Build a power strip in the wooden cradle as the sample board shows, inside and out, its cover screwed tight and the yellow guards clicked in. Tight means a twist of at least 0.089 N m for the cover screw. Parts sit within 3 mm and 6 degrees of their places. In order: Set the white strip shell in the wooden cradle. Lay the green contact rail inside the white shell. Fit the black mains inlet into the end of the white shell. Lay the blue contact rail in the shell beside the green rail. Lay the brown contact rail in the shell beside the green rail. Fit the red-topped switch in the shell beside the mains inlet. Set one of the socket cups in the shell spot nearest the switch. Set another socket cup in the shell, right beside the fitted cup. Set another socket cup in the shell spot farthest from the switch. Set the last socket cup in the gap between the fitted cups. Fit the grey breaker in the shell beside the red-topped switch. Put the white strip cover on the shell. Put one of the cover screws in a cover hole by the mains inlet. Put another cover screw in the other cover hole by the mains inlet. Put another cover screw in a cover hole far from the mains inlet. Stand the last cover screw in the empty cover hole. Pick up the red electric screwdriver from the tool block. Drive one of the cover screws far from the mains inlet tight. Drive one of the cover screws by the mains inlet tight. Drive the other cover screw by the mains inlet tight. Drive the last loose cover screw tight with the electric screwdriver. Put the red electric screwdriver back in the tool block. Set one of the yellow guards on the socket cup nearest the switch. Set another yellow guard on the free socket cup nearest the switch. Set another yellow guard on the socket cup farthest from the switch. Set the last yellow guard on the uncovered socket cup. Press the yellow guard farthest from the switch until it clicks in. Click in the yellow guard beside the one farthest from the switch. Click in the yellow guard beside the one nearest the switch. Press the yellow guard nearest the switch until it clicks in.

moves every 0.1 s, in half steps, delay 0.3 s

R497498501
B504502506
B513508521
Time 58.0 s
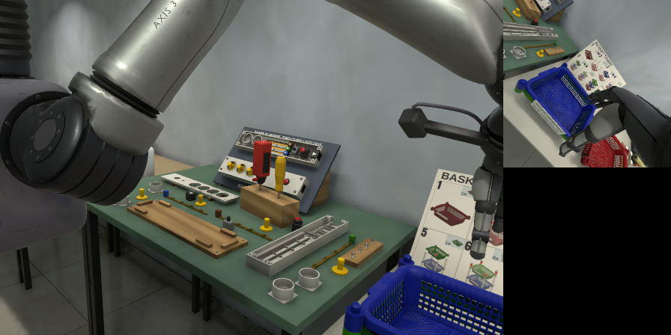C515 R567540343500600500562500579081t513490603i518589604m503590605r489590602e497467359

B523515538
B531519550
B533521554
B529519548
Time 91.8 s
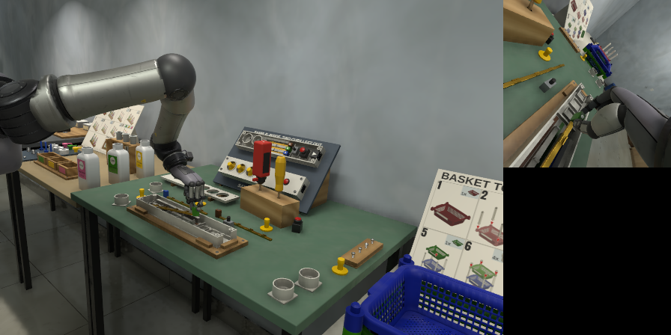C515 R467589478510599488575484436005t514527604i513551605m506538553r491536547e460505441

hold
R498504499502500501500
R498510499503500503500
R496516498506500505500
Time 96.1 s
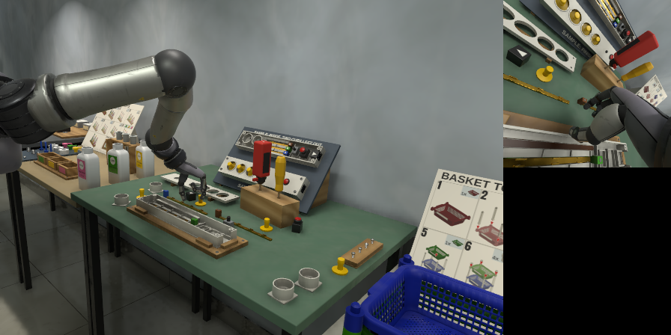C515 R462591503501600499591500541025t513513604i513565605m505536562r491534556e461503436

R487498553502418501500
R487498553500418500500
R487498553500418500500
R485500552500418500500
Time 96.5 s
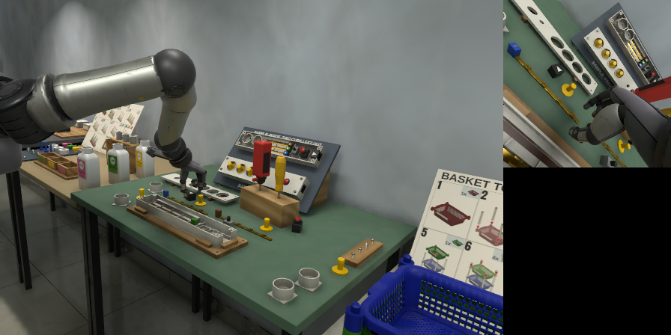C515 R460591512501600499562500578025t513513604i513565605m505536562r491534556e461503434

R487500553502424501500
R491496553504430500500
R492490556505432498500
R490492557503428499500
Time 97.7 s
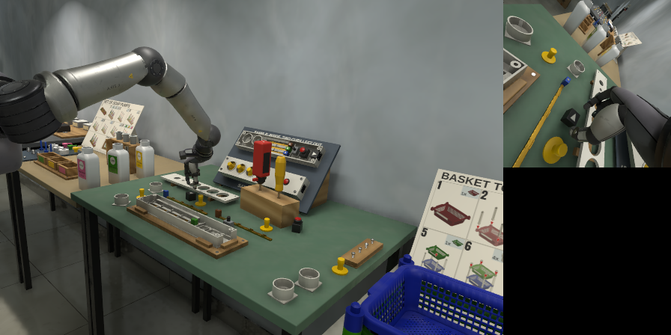C515 R455593539500600500444500583025t513513604i513565605m505536562r491534556e437501475

hold
R498498499500500500500
hold
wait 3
R498516499
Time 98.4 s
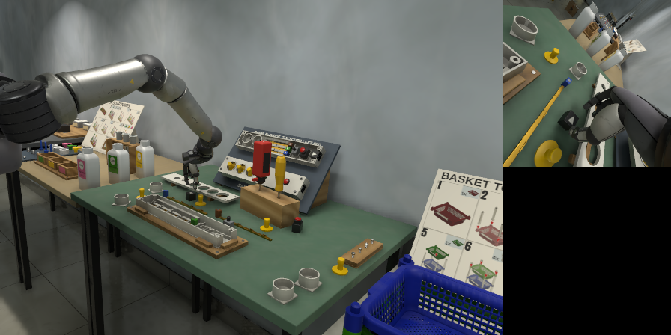C515 R454594541500600500439500579025t513513604i513565605m505536562r491534556e436505476

R496534498t500504500i500496500
R496544498500502500500t500505500i500495500
R498538499
R498524499t500504500i500495500
R498512499500500500500t500503500i500495500
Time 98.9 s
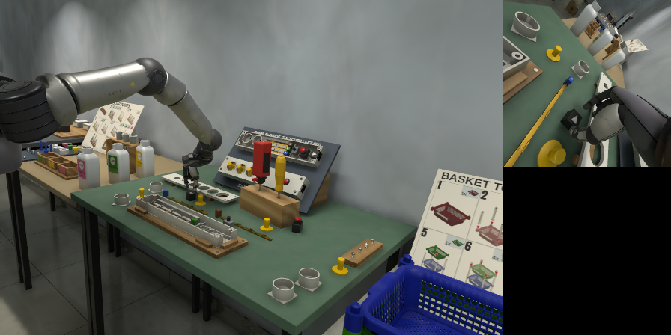C515 R454597541500600500439500579022t513515604i513563605m505536562r491534556e437506477

Rt500503500i500495500
Rt500503500i500495500
Rt500503500i499500500
Ri500496499
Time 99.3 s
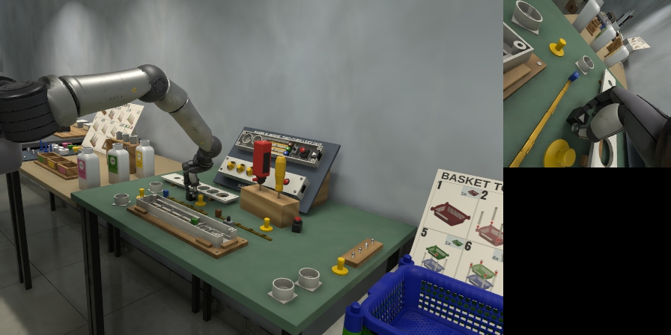C515 R454601541500600500440500580015t513519604i513557605m505536562r491534556e438510477

Rt500508498i501491497m500500498r500500498
Rt501511497i502487496m500500497
Rr500500497
Rt501512497i502488497m500500497
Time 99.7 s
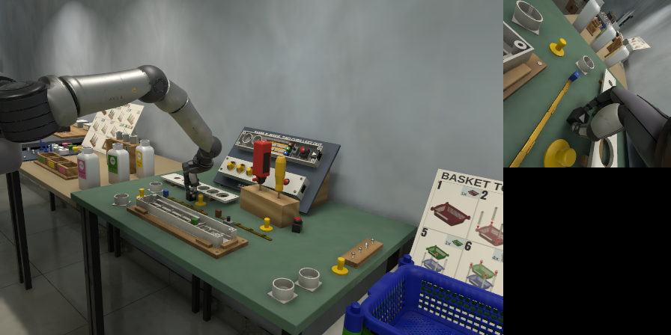C515 R454601541500600500440500580013t513520604i512556605m506536562r491534556e438511477

Rm500500497r500500498
Rr500500498
R499486497500502500500m500500497r500500498
R501464494500504500500
R506444483501518498500m500500497r500500498
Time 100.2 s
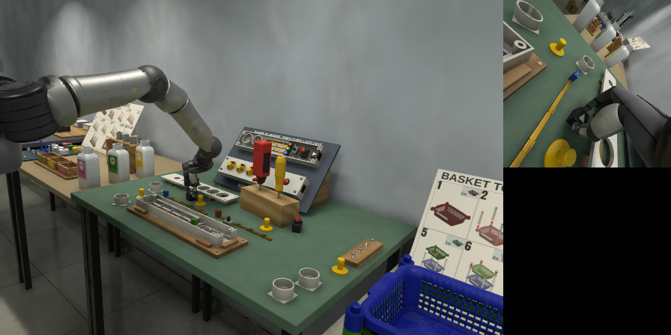C515 R454601541500600500440500580012t513521604i513555605m506536557r491534552e438511477

R510432467503538499500e501410465
R517436448505556498500e506396443
R523446436505566498500m500501499r500501498
R526460428503572497500
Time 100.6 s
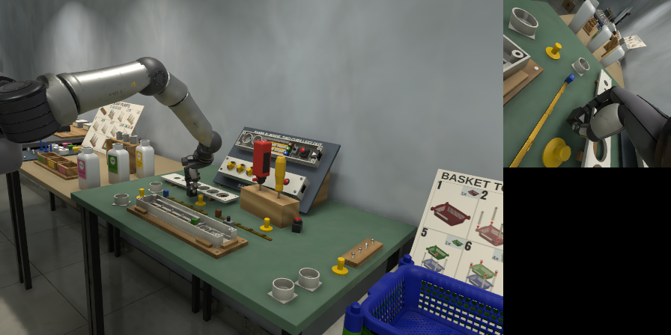C515 R455596539500600500444500583012t513521604i513555605m506536554r492534550e438506476

R528472425503576497500
R522484427502572496500
R515492432501566498500r500501499e609542332
R515494439499558497500e600574339
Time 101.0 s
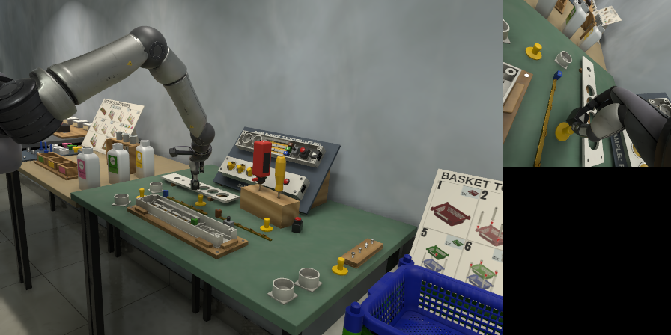C515 R460587529502600503480497598012t513521604i513555605m506537553r491535548e440490465

R520492441502562496500e573582364
R526492437502570495500
R527494435503576493500
R528494434501580492500
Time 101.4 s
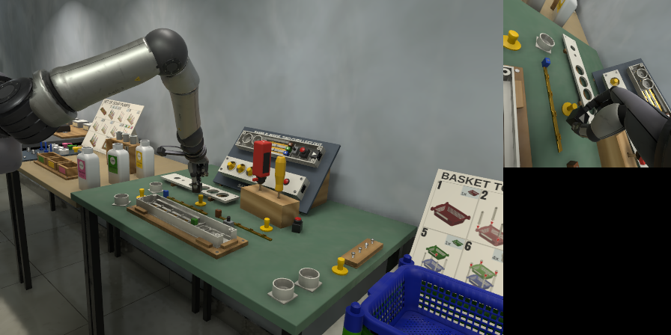C515 R463586518504600503517496598012t513521604i513555605m506537553r491536547e456493440

R528496434501580492500
R526498433501580494500e505518480
R526500433499580493500e503512493
R526500433499580493500
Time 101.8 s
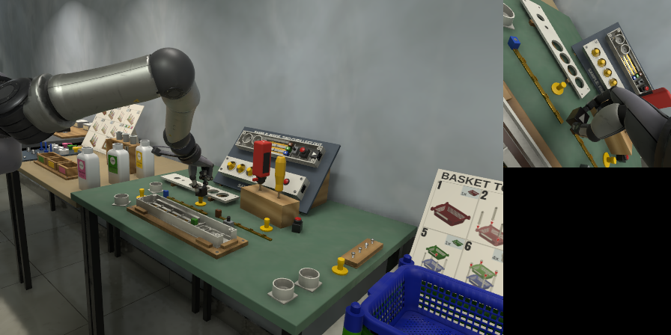C515 R467585507509600501557494582012t513521604i513555605m506537553r491536547e462503425

R526498433497580492500
R526498433496580494500
R527498431496580494500
R528500429495578496500
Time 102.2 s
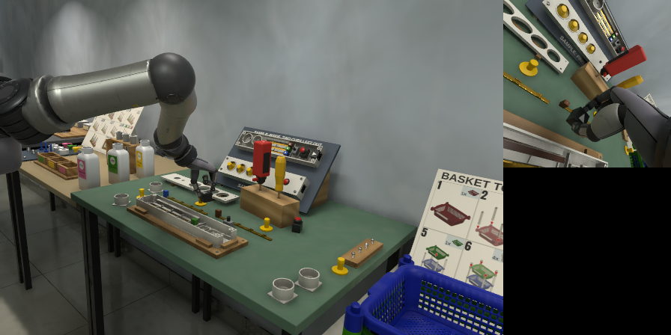C515 R472585496512599497588491547012t513521604i513555605m506537553r491536547e462505422

R528500429494578495500
R529502427494578495500
R529504426494576495500e504518500
R530508424495576498500
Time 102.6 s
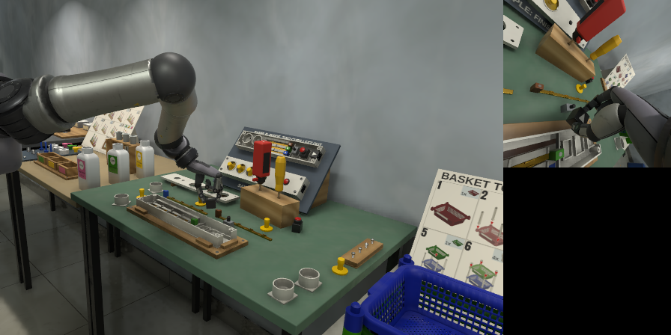C515 R477586484511599489599489503012t513521604i513555605m506537553r491536547e462505424

R529514426495572498500
R529522427495566498500
R522528442495552498500
R516532459496534498500
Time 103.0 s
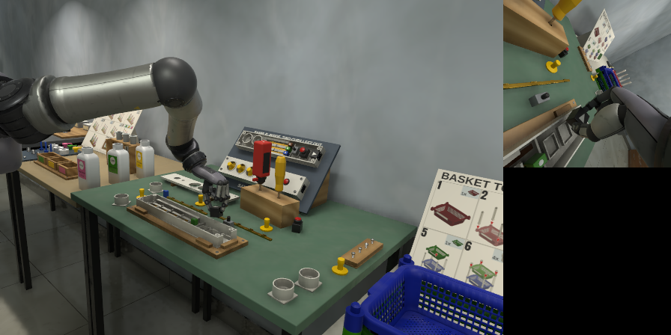C515 R482587471506598482591487460012t513521604i513555605m506537553r491536547e463507424

R508526477498518499500
hold
hold
R498500499
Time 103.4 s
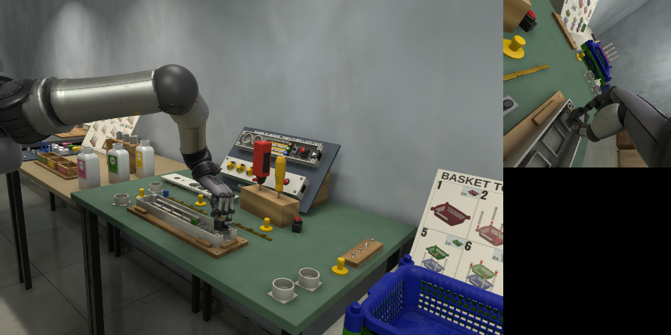C515 R486592462502598478576485437012t513521604i513555605m506537553r491536547e464510424

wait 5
R498500499500502500500
R500502500498502499500
R502506501496502498500
R502508501
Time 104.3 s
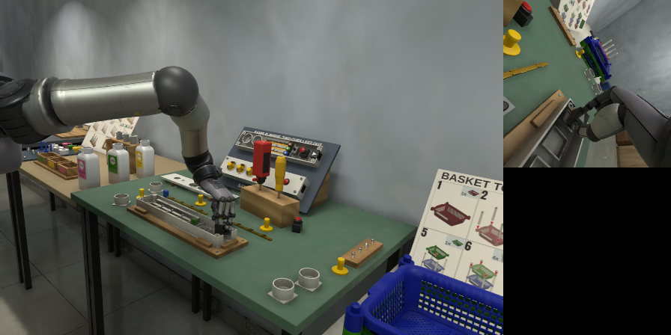C515 R487593461501598478575485435012t513521604i513555605m506537553r491536547e464511424

R501508503
R499506506
R500502509503500499500
R500502504507502499500
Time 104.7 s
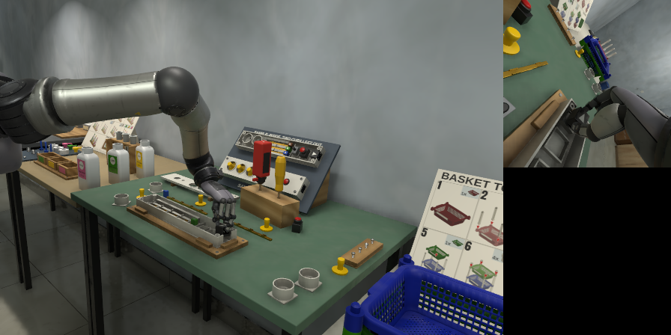C515 R487594461502597477574483435012t513521604i513555605m506537553r491536547e464511426

R501502498515500500500
R499506493523500502500
R498508490528500502500
R499510488526500501500
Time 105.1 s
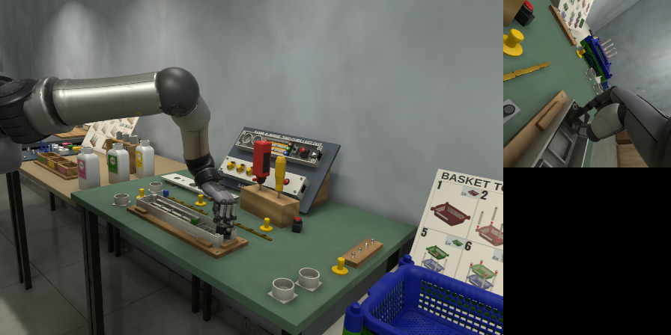C515 R487595462502598479574484434012t512521604i513555605m506537553r491536547e464511427

R496510489522500501500
R497508492515500500500
hold
hold
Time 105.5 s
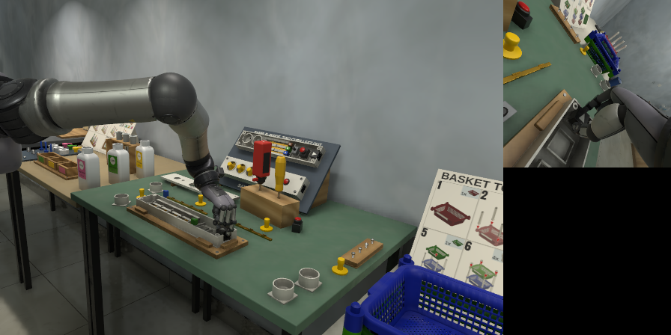C515 R487596460501600492574494433012t512521604i513555605m506537553r491536547e464513417

hold
hold
Rt501505499i501494499
Rt500499500i500501500
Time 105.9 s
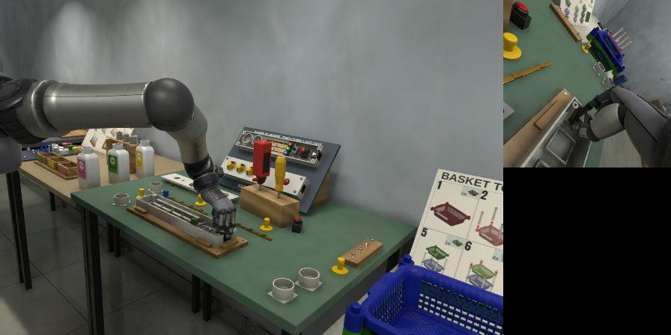C515 R487597460501600499574499433012t512521604i513555605m506537553r491536547e464516412

Rt500498500i500502500
Rt500497500i500503500
Rt500496500i500503500
Ri500504500
Rt500499500i500504500m500499504r500499504
Rm500500505r500498505
Rt500500501m500500506r500498506
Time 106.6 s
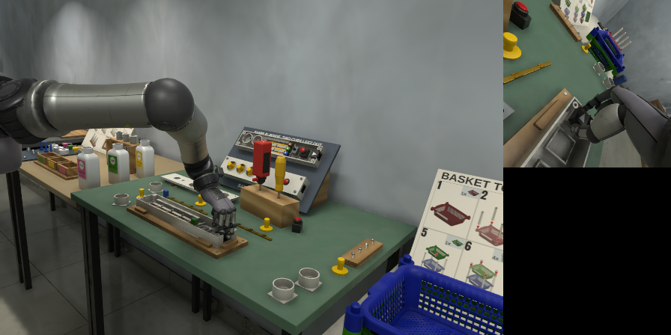C515 R487598460501600498574499432018t512517604i513559606m506537553r491536547e464516412

Rm500500505r500499505
Rt500499500m500500504
Rr500500502
R497484501m500500502
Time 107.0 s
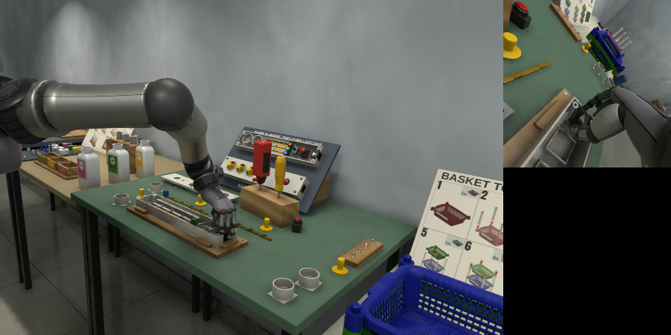C515 R487598460501600498574498432020t512516604i513562606m506537558r492534552e464516412

R496460505500496500500t500501500i499498500r500500501
R484452521500482500500t501503500i500496499
R469460545500462500500t501508499i501492498m500500498r500500499
R456476563500444500500t500502500i500497500m499500500r501500500
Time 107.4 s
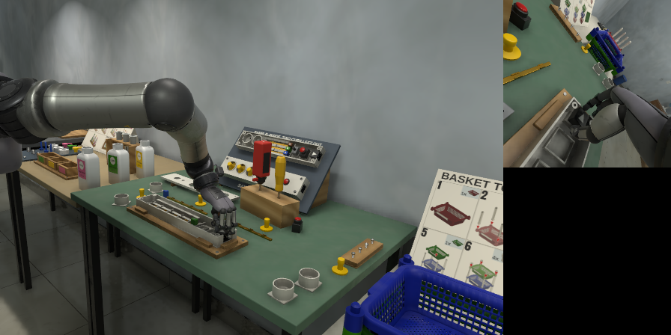C515 R487596460501600498574499433021t512516604i513562606m506537562r492534555e464516412

R451488574500434500500t500499500i500502500r500500501
R450496576500430500500i499504501m500500501r500500501
R452498572500428500500
R452498571500426500500
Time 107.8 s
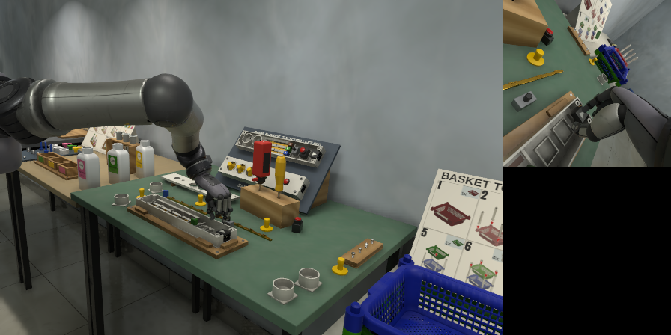C515 R482590467501600499587499451014t513521604i513557605m505537561r492534555e463514411

R453498569502424501500e499494511
R454498567502424501500
R454498567502424501500
R457498566500424500500
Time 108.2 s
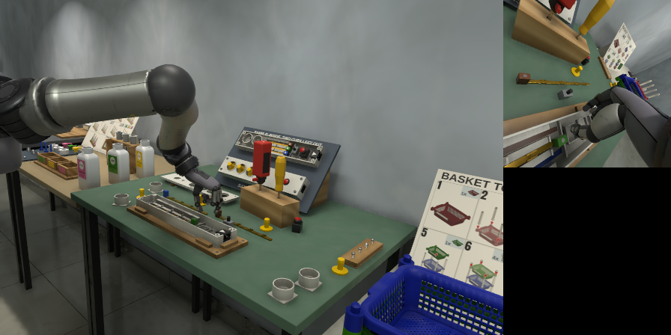C515 R476590478501600499599498485018t513518604i512560605m505537562r492534556e463510417

R458498564500422500500
R458498564500422500500
R458498562502422501500
R458498562502424501500e499492517
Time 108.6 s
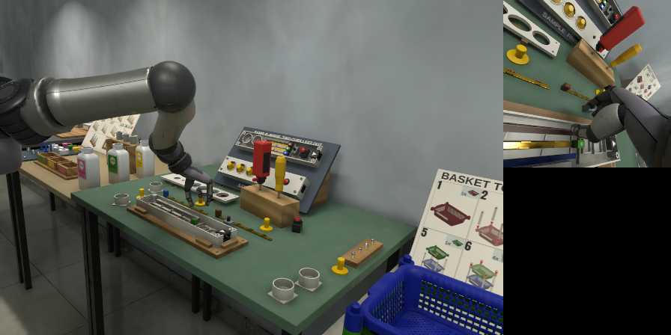C515 R467590491501600500594499535018t513518604i512560605m506537562r492534556e463508419

R458498564502424501500e498490523
R458498564502424501500
R456498563500422500500
R458498564500422500500
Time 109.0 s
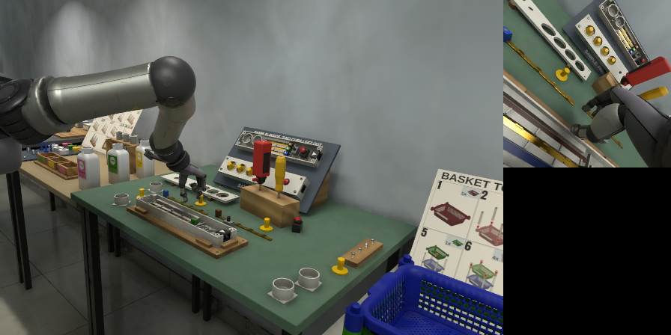C515 R461590501501600500569499572018t513518604i512560605m506537562r492534556e463506422

R456498563500422500500
R456498563499422502500
R455498565502424501500
R458496569502426501500
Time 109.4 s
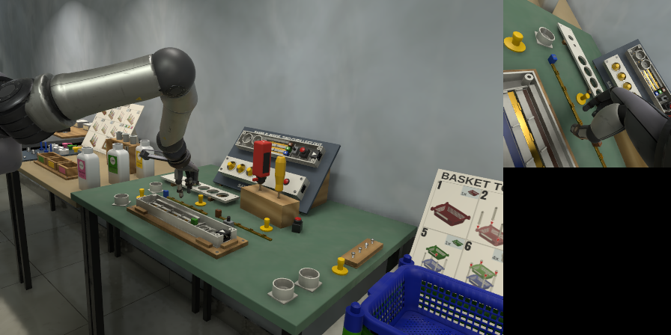C515 R454590512500600500531500595018t513518604i512560605m506537562r492534556e461502430

R456494572503426499500
R453496573502424501500
R448498571500424500500
R446502570497426501500
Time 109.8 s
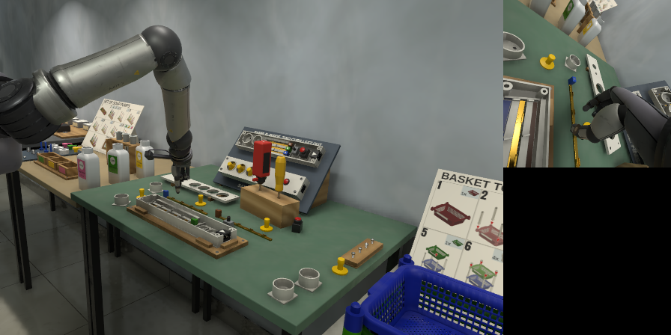C515 R447591523500600500487500599018t513518604i512560605m506537562r492534556e451491450

R445506572497430501500e444552580
R450510565500440500500e453558569
R459514552500454500500e468556551
R472512533500470500500
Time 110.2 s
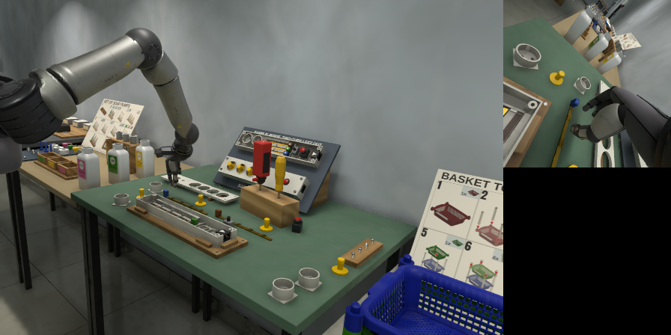C515 R439590535500600500446500584018t513518604i512560605m506537562r492534556e436491470

R484508517
hold
hold
hold
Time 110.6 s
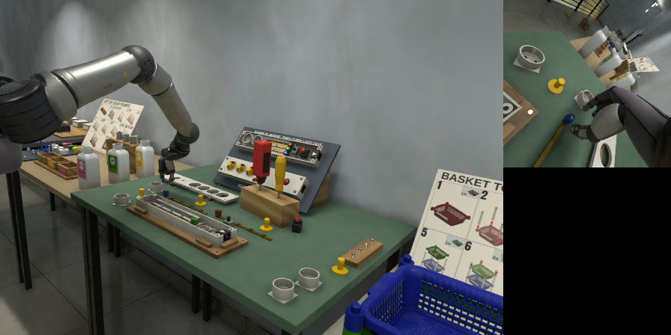C515 R433593544500600500426500568018t513518604i512560605m506537562r492534556e429500479

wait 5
R498500499
R498516499
R498534499t500504500i500495500
R498544499t500505500
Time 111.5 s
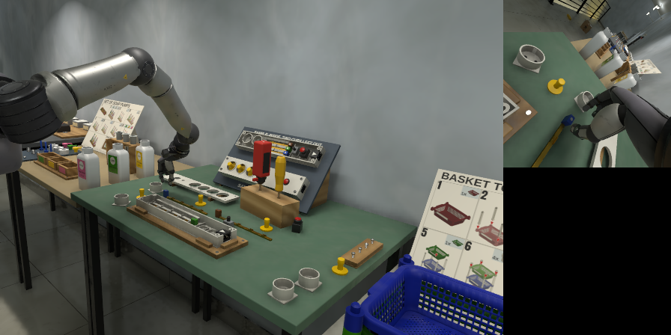C515 R433593544500600500426500567018t513518604i512560605m506537562r492534556e429501480

R496542498i500494500
R496526498t500504500i501494500
Rt500503500i501494500
Rt500503500i501494500
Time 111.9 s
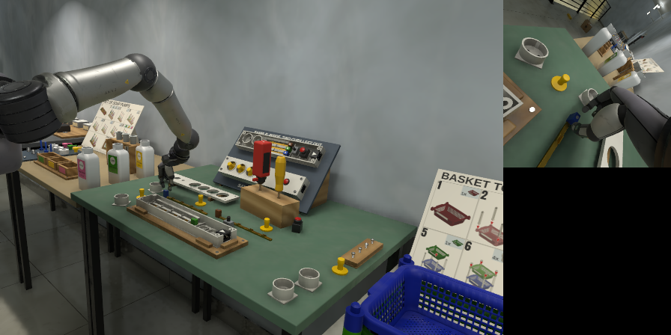C515 R433599544500600500426500567013t513521604i512556605m506537562r492534556e430504481

Rt500503500i501494500
Rt500502500i500496499
Rt500507498i501492497m500500498r500500498
Rt501512496i502488495m500500497
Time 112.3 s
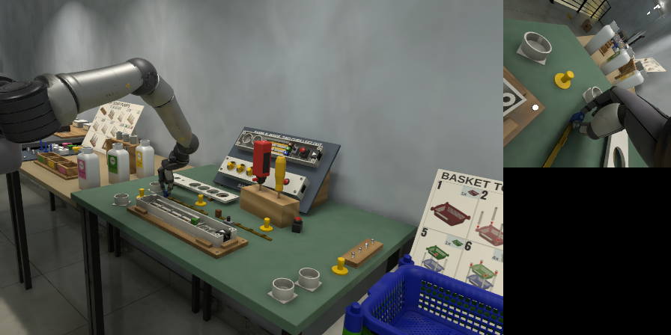C515 R433601544500600500426500567007t513524604i513551606m506537562r492534556e430507481

Rt501513496r500500497
Rt501514496i502488496m500500497
Rm500500497r500500498
Rr500500498
Rm500500497r500500498
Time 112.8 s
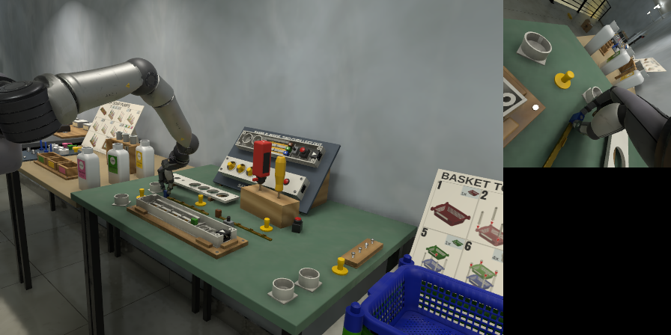C515 R433601544500600500426500567006t513525604i514549605m506537560r492534554e430507481

R498484499
R498460499i502487495m500500498r500500498
R499426497501502498500m500500498r500500498
R500392496501506498500
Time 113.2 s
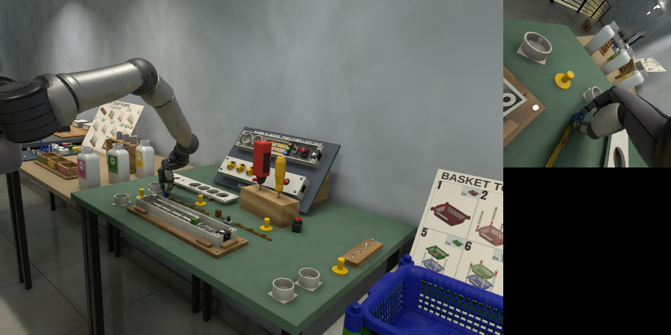C515 R433601544500600500426500567005t513525604i514549606m506537557r492534551e430507481

R501380487500522500500t502513496m500501498r500501498e479400464
R506390476502544501500e478394452
R514412465502562501500
R520434452502574501500
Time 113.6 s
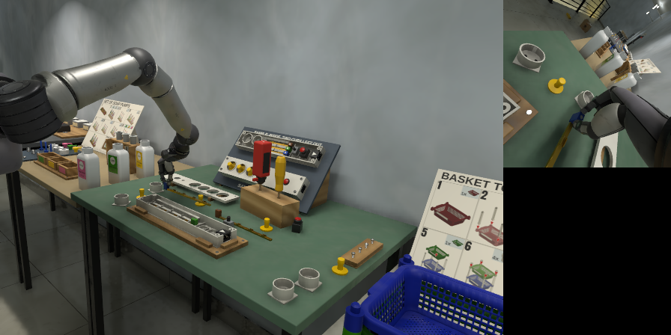C515 R433591544500600500427500568005t513525604i514549606m506537554r492534549e429499479

R525452441501578503500r500501499
R527470435501580503500
R528482434502580501500
R526494433502580501500
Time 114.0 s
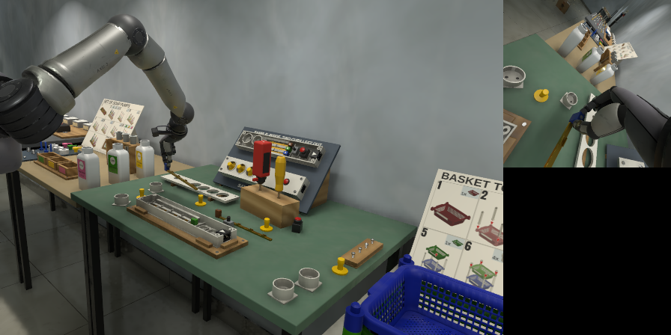C515 R434576540500600501446499584006t513525604i514549606m506538553r492535548e427482470

R524498432500580500500
R524500432500580500500
R527496435501582498500
R528494438502584496500
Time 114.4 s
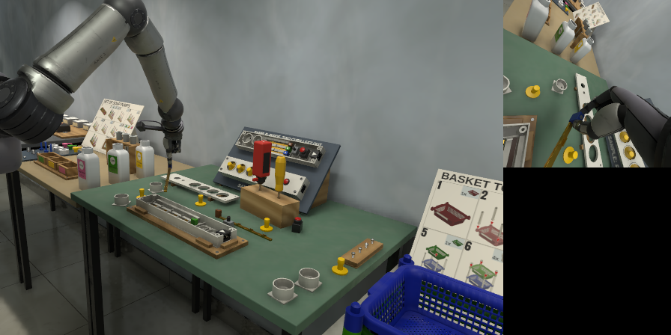C515 R440571529500600504496496600006t513525604i514549606m506538553r492536547e434474455

R526496439502584496500
R526498439502584496500
R528498438503584497500
R528498438502586496500
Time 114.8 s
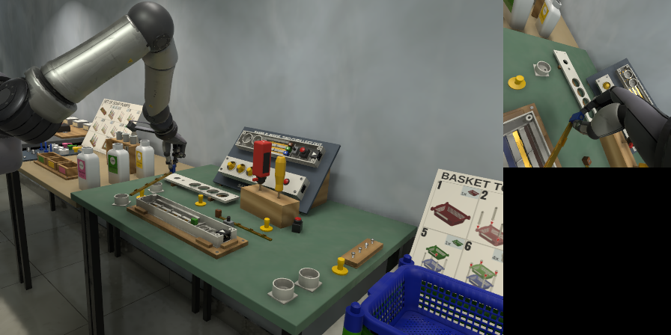C515 R444571518501600503542497591006t513525604i514549605m506538553r492536547e449482438

R526498437501586498500e494496508
R526498439501584498500
R526500437499584497500
R527500435499582497500
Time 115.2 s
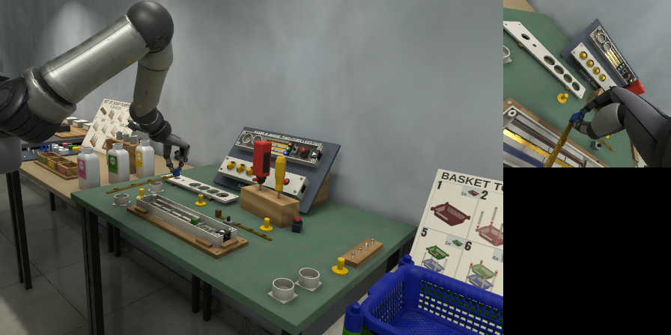C515 R449571507504600504579495560006t513525604i514549605m506538553r492536547e450481436

R527500435499582497500
R528500434499582497500t503513496
R529500432499582497500
R530502430497582497500
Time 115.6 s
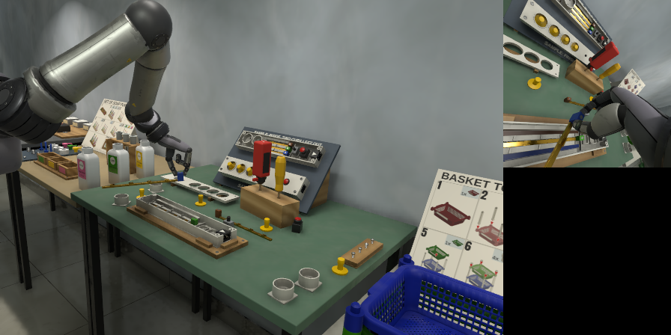C515 R454571497506600502599494516006t513525604i514549605m506538553r492536547e449481438

R530506430497578497500
R530514430497574497500
R525524441499562497500e512514499
R516536459498540499500
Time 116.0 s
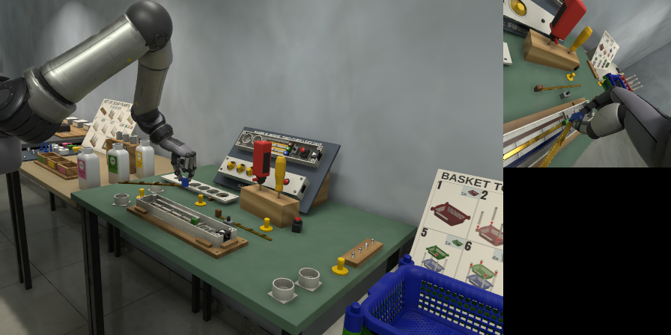C515 R459572485507600498595492469006t514525604i514549605m506538553r492536547e449481438

R507538479500520500500
R501526492
hold
hold
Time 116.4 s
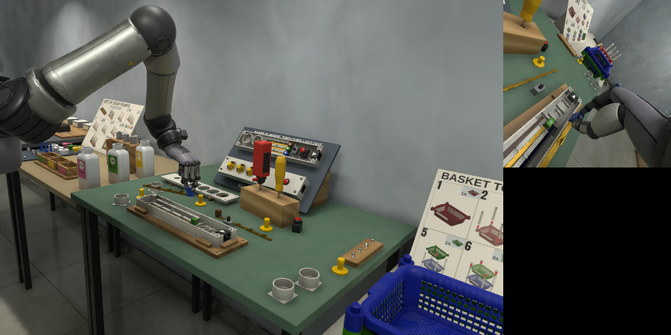C515 R464575475507600494577491436006t515525604i514549605m506538553r492536547e451484438

hold
hold
hold
hold
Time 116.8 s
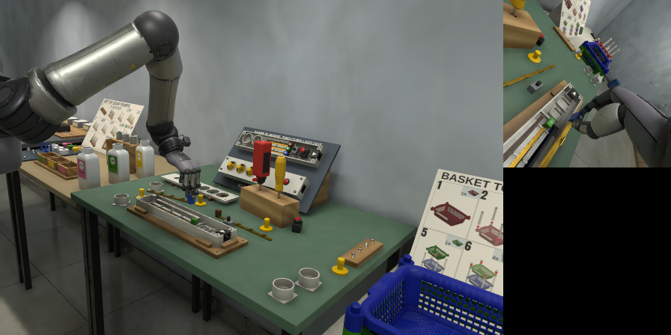C515 R465579474507600494575491434006t515525604i514549605m506538553r492536547e451485439

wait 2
R497510501495502498500
R495522502491504496500
R494530504488504497500
R495532502
R496526500
R496520498498500499500
